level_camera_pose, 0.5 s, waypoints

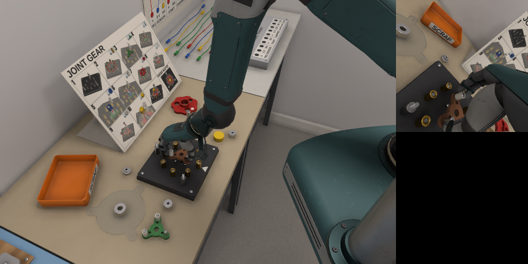R -51 655 552, 5 99 11, -92 0 40, 54, tips 15 12 124, 24 82 126, 6 80 126. Base. Camera 733, 0 72 70, 100 -1 0
R487664388505599511408500540054t500500500i500500500m500500500 B500500500

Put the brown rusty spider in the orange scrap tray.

R487660387505599511408500540039t501507499i500495500m500497499
